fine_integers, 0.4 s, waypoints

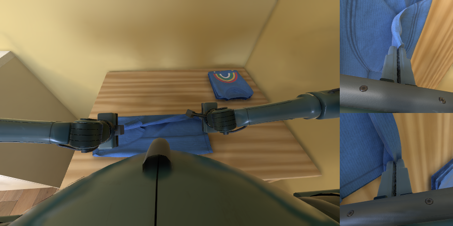R 441 -174 801, 64 1 -76, 76 -2 64, 3. L 380 178 828, 56 0 -83, 83 -1 56, 2. Base. Head -4 52. Camera 104 -5 1267, 61 -4 -79, -7 -100 0
44113,-17371,80133,18324,18090,6796,285,37988,17759,82844,18935,18734,5739,198,0,0,0,-688,9074

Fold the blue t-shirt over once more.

43376,-16939,78868,18062,17814,7150,90,35987,17713,79574,18795,18607,5888,136,0,3,4,-702,9067
